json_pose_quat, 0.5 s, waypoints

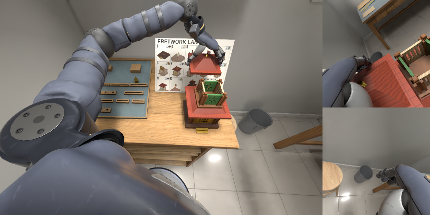R 530 -289 355, 0 0 -100, 100 0 0, 96, tips 15 -12 123, 21 106 124, 4 106 125, -13 107 122, -28 104 102. L 593 151 252, -3 -4 -100, -54 84 -1, 96, tips 15 23 117, 21 -116 118, 4 -116 119, -12 -116 116, -28 -109 99. Base. Head 35 56. Camera 109 41 590, 46 32 -83, 58 -82 0
{"right": {"position": [0.530, -0.289, 0.355], "rotation": [0.000, -0.707, -0.707, 0.000], "gripper": 0.096, "thumb": [0.015, -0.012, 0.123], "index": [0.021, 0.106, 0.124], "middle": [0.004, 0.106, 0.125], "ring": [-0.013, 0.107, 0.122], "little": [-0.028, 0.104, 0.102]}, "left": {"position": [0.593, 0.151, 0.252], "rotation": [0.020, 0.283, -0.959, 0.013], "gripper": 0.096, "thumb": [0.015, 0.023, 0.117], "index": [0.021, -0.116, 0.118], "middle": [0.004, -0.116, 0.119], "ring": [-0.012, -0.116, 0.116], "little": [-0.028, -0.109, 0.099]}, "base": [0.000, 0.000, 0.000], "head": [0.613, 0.978]}

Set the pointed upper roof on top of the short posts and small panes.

{"right": {"position": [0.529, -0.289, 0.355]}, "left": {"position": [0.574, 0.131, 0.253], "rotation": [0.025, 0.284, -0.958, 0.018], "thumb": [0.013, -0.002, 0.124], "index": [0.020, -0.095, 0.124], "middle": [0.004, -0.106, 0.121], "ring": [-0.012, -0.111, 0.118]}, "head": [0.610, 0.977]}
